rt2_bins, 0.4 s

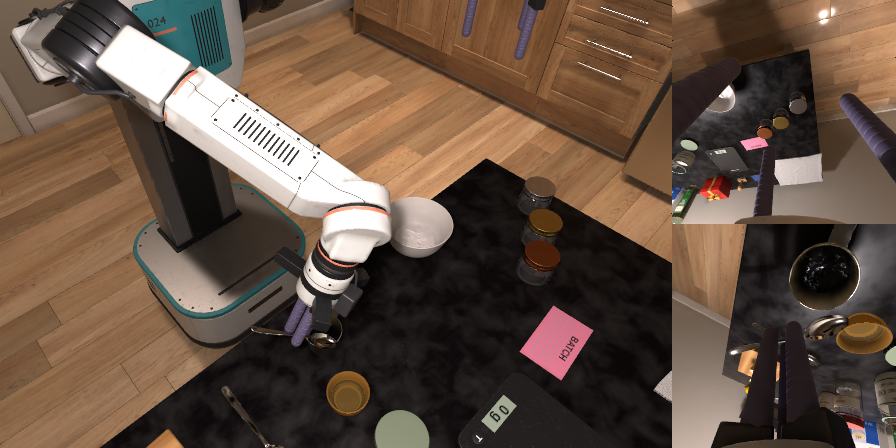R 730 -212 93, -12 -37 -92, 22 89 -39, 12. L 631 385 340, 0 0 -100, 0 100 0, 116. Camera 1046 -423 759, -49 46 -74, 68 73 0

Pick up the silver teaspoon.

0 129 133 136 105 149 177 234 128 128 128 128 128 128 0
